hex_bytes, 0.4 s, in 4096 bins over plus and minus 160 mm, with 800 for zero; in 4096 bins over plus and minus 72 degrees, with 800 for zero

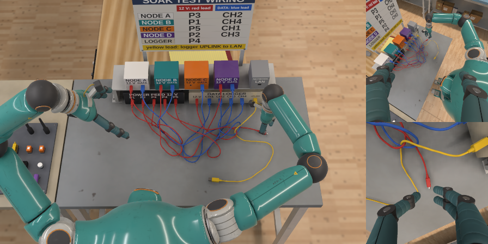R 296 1502 849, 5 100 2, 48 -4 88, 25, tips 0 -22 146, 12 21 147, -12 21 147. L -207 1019 623, 57 78 27, 42 0 -91, 126, tips 0 75 145, 12 -74 147, -12 -74 147. Base. Camera 2433, -2 86 50, 100 2 0

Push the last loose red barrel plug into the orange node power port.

8468158C08097FF7D4CCE800800800800800800800800800800800800800800800000800800800800800800800800800800800800
